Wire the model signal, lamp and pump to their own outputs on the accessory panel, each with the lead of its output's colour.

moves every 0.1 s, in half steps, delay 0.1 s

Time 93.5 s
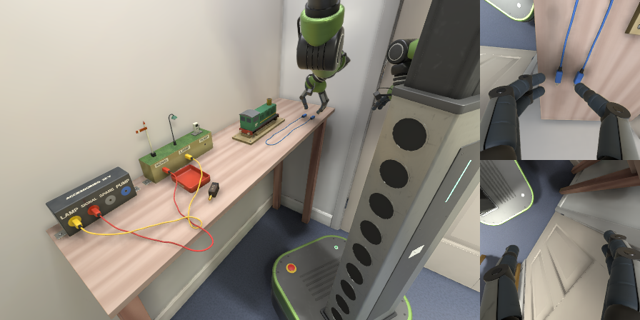C533 R633597451505594533495468595126t500425646i512574647m488574647e656512372 L579604504506599516421496561044t500531645i512470647m488470647e550527411

L505542504481504507500t500495500i500505500m500505500
L503544504481504507500t500495500i500505500m500505500
L502538501487502505500t500495500i500505500m500505500
L498528499492502503500t500495500i500505500m500505500
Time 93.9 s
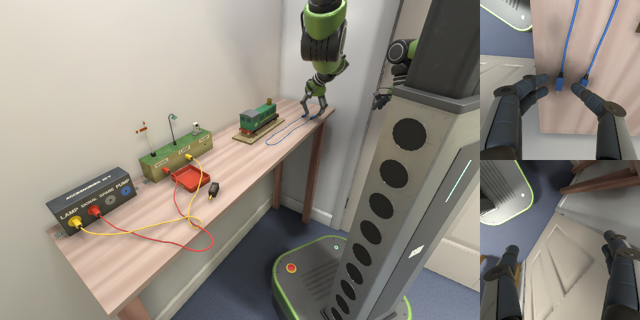C533 R633597451505594532495468595126t500425646i512574647m488574647e656512372 L580610505503600506422499563032t500525645i512476647m488475646e554523419

L499518497495502502500t500495500i500505500m500505500
L499510497t500495500i500505500m500505500
Lt500495500i500505500m500505500
Lt500495500i500505500m500505500
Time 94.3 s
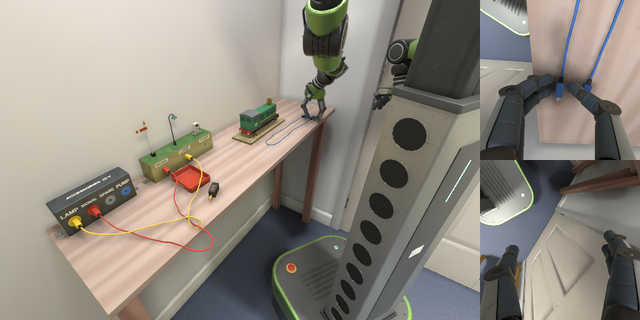C533 R633597451505594532495468595126t500425646i512574647m488574647e656512372 L580613505502600502423500564021t500519645i512481647m488481646e556521423

Lt500495500i500505500m500505500
Lt500495500i500505500m500505500
Lt500495500i500505500m500505500
Lt500497500i500505500m500502500
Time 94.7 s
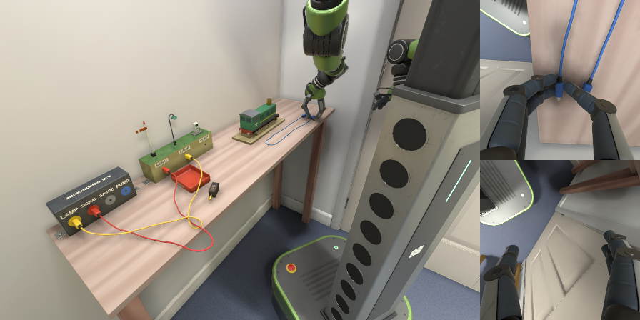C533 R633597451505594532495468595126t500425646i512574647m488574647e656512372 L580613505502600502423500564011t500514645i512486647m488486647e556521423

Lt500501500i500502500m500500499
Lt500495497i500504498m500504498
Lt500490496i500507497m500508497
Lt500488495i500507497m500509497
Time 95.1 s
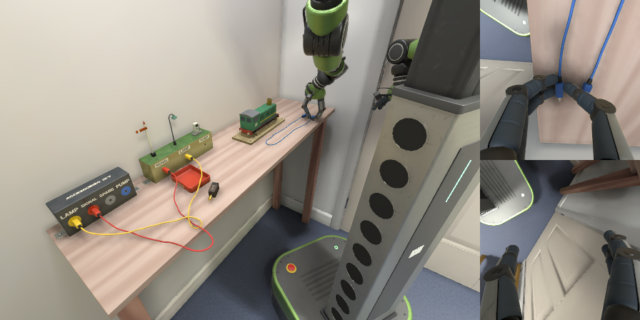C533 R633597451505594532495468595126t500425646i512574647m488574647e656512372 L580613505502600502423500564008t500513645i512488647m488487646e556521423

Lt500491497i500506498m500507498
hold
hold
L499492497503496499500
L497482496506492496500
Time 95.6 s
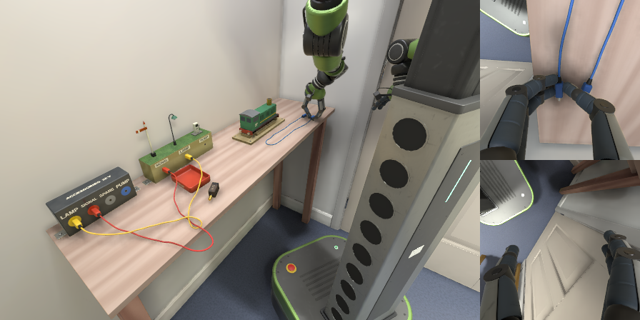C533 R633597451505594532495468595126t500425646i512574647m488574647e656512372 L580613505502600502423500564007t500512645i512488646m488487647e556521423

L494464495513486495500
L487450489517480493500
L472438475521474492500
L453430460521470492500
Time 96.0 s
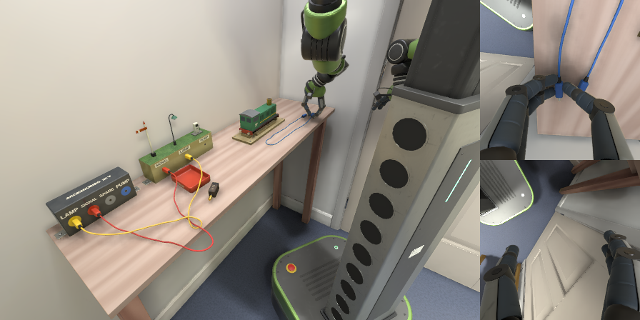C533 R633597451505594532495468595126t500425646i512574647m488574647e656512372 L579609505504600508419498559007t500511645i512488647m488487647e554524418

L430428442520466494500t500491496i500508497m500509497
L414428430519466493500t500489495m500510496
L403428420519466493500t500488495i500510496m500511496
L397428418517466493500
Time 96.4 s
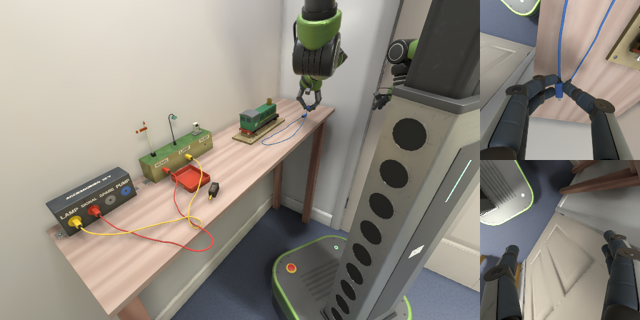C533 R633597451505594532495468595126t500425646i512574647m488574647e656512372 L570598498505598520410496543006t500511645i512488647m488487647e545530403

L396432415516464494500
L396436415514464493500
L397452413512462494500
L397468409507458495500
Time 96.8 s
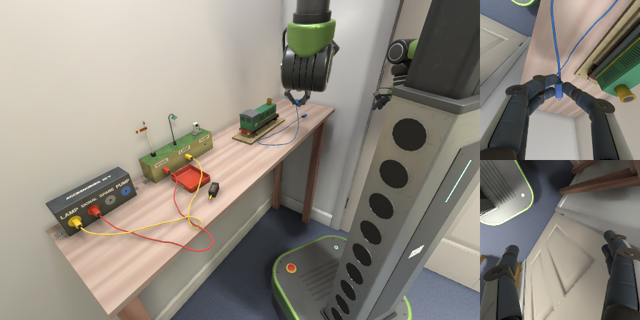C533 R633597451505594532495468595126t500425646i512574647m488574647e656512372 L556588486505596529404497527006t500511645i512488647m488487647e536532384

L397488404504456495500
L398502403500454496500
L397514400499454497500
L397518400496452498500
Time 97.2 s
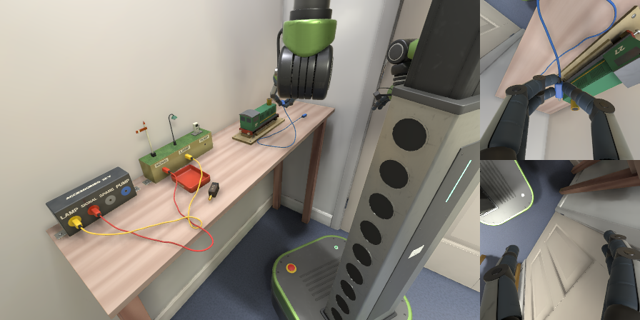C533 R633597451505594533495468595126t500425646i512574647m488574647e656512372 L537583470500594534400500502006t500511645i512488647m488487647e531531368

L397520400496452498500
L396520402496452498500
L395524405495456497500
L391528412491458496500
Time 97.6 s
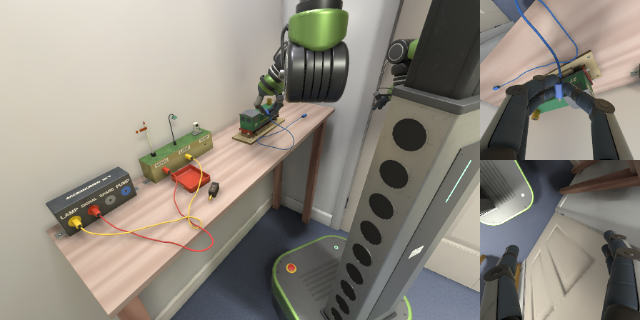C533 R633597451505594533495468594126t500425646i512574647m488574647e656512372 L520586454494595532403502476006t500511645i512488647m488487647e532528356

L388534420486462493500
L384538427482466491500
L382542432478468490500
L378544435477470491500
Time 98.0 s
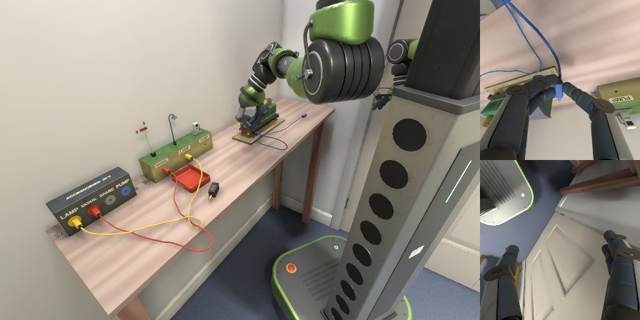C533 R633597451505594533495468594126t500425646i512574647m488574647e656512372 L505591442491596525410503457006t500511645i512488647m488487647e542527352

L383546439476470491500
L389546445477468491500
L405546461478468490500
L426546478481470489500
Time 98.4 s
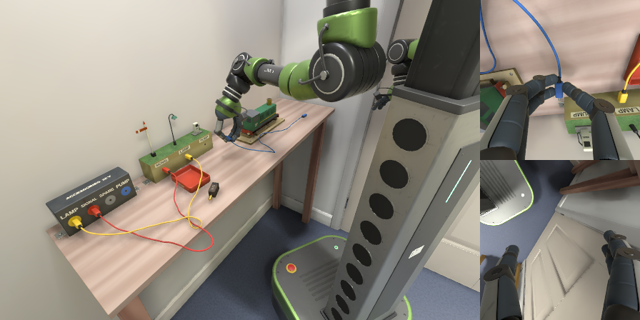C533 R633597451505594533495468594126t500425646i512574647m488574647e656512372 L484599430494599511420502440006t500511645i512488647m488487647e548529364

L451538492486474491500
L471530500490480493500
L488518503
hold
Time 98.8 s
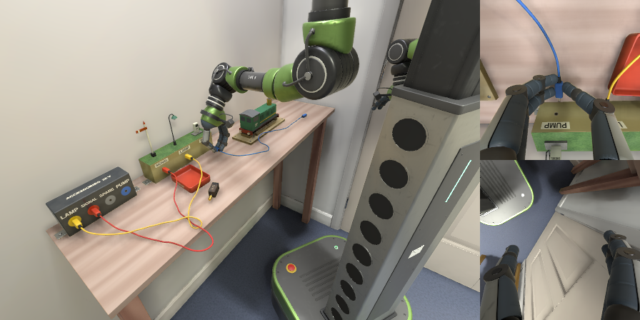C533 R632597451505594533495468594126t500425646i512574647m488574647e656512372 L474606427499600502430500429006t500511645i512488647m488487647e542532375

hold
hold
L500498500
hold
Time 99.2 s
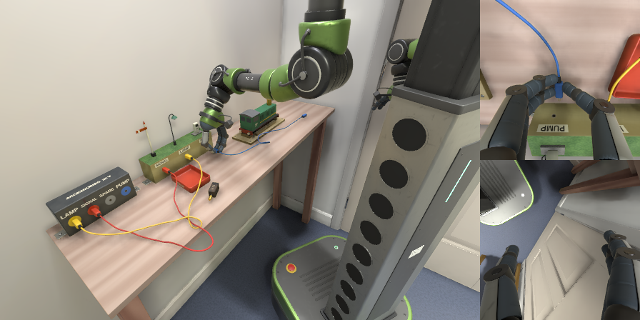C533 R633597451505594533495468594126t500425646i512574647m488574647e656512372 L474607428500600501432500427006t500511645i512488647m488487647e541532377

hold
hold
hold
hold
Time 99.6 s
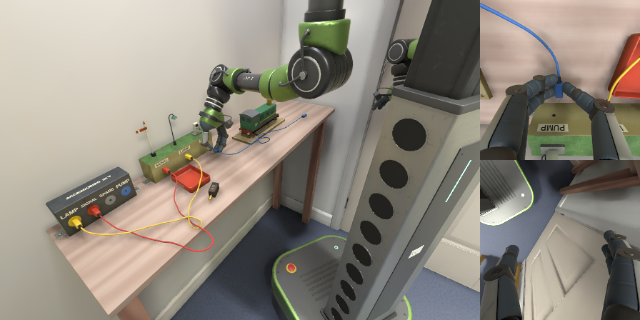C533 R632597451505594533495468594126t500425646i512574647m488574647e656512372 L474607428500600500432500427006t500511645i512488647m488487647e541532377

L497500505
L494500513
L489498523502502501500
L483496532
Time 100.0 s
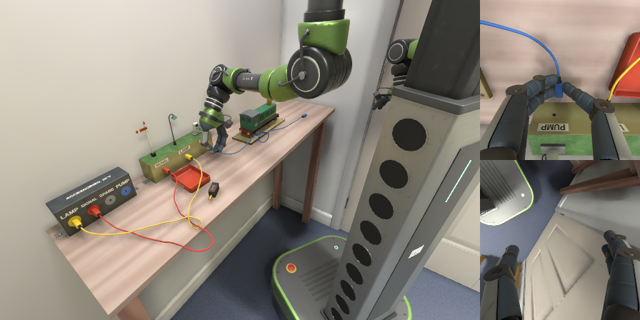C533 R632597451505594533495468594126t500425646i512574647m488574647e656512372 L473607428499600501432500427006t500511645i512488647m488487647e540532378

L478496532502502501500
L478498527502502501500
L482498520
L483498516
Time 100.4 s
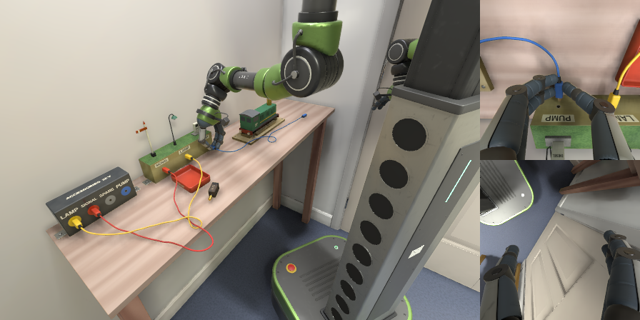C533 R632597451505594533495468594126t500425646i512574647m488574647e656512372 L471606433499600501431500428006t500511645i512488647m488487647e537532381

L485498513
L483498512
L482498514
L481498516
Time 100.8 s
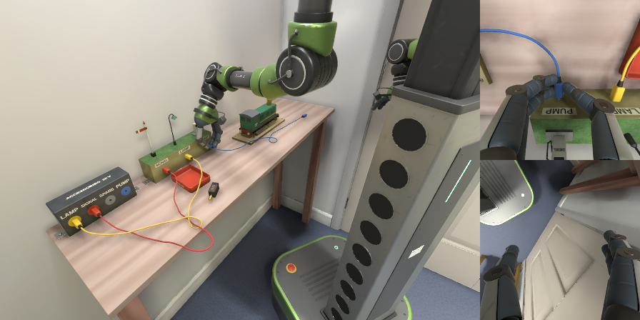C533 R632597451505594533495468594126t500425646i512574647m488574647e656512372 L468606435499600502431501428006t500511645i512488647m488487647e535532384

L481500516
L482500514
hold
hold
